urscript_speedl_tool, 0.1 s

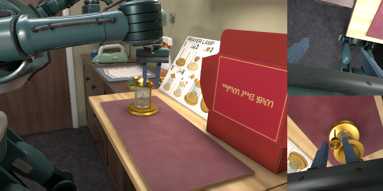R 30 227 789, -1 100 0, -100 -1 -5, 31. L -227 84 1092, 0 100 0, 37 0 -93, 110. Base. Camera 363, 1 33 94, 100 -2 0

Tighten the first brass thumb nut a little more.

speedl(in_tool([0.000, 0.000, 0.000, 0.00, 0.00, -0.12]), a=5) # right
rq_move(171) # right
speedl(in_tool([0.000, 0.000, 0.000, 0.00, 0.00, 0.00]), a=5) # left
rq_move(0) # left
set_base([0.000, 0.000, 0.00])
